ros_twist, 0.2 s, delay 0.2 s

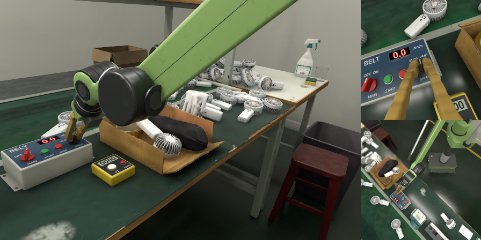R 757 755 837, 53 39 -75, 60 -80 1, 7. Camera 74 555 1192, 91 -12 -40, -10 -99 8

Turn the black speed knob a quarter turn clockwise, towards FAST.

twist: {linear: {x: 0.000, y: 0.005, z: 0.001}, angular: {x: -0.01, y: 0.00, z: -1.08}}
gripper: {position: 0.000}
